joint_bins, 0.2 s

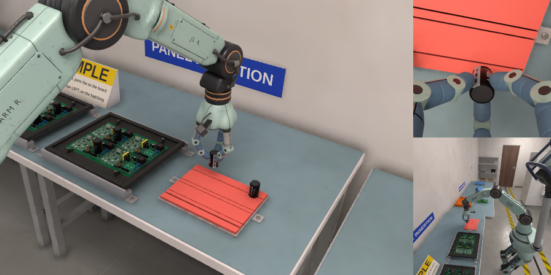R joints 11 41 74 2 58 -82, 581 -114 94, 0 0 -100, 34 94 0, 19, tips 0 -17 146, 15 8 146, -17 10 146. Torso joints 274. Base. Camera -161 -539 682, 72 44 -54, 54 -84 4

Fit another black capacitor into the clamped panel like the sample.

123 126 133 127 125 163 8 128 128 128 128 128 128 128 128 128 128 128 128 128
